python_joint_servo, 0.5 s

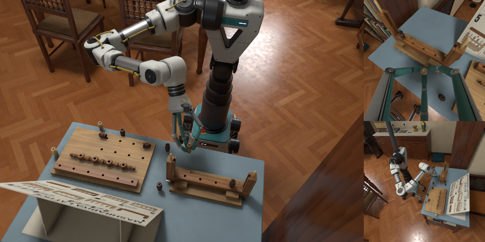R joints 71 55 -58 121 -113 74 -29, 565 -92 901, 49 33 -81, 10 -94 -33, 16, tips 0 -15 199, 12 7 199, -13 7 199. Torso joints 261. Base. Camera 1143 -53 1758, -63 -8 -77, -18 98 5
arm.servo_j([1.244, 0.962, -1.009, 2.120, -1.980, 1.295, -0.512])
arm.gripper.move(0.016)
arm.move_thumb(0.000, -0.015, 0.199)
arm.move_index(0.012, 0.007, 0.199)
arm.move_middle(-0.013, 0.007, 0.199)
torso.move(0.261)
base.move(0.000, 0.000, 0.000)

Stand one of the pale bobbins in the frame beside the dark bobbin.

arm.servo_j([1.409, 0.538, -1.081, 1.820, -2.139, 1.573, -0.173])
arm.gripper.move(0.001)
arm.move_thumb(0.000, -0.005, 0.196)
arm.move_index(-0.001, 0.000, 0.194)
arm.move_middle(0.000, 0.000, 0.194)
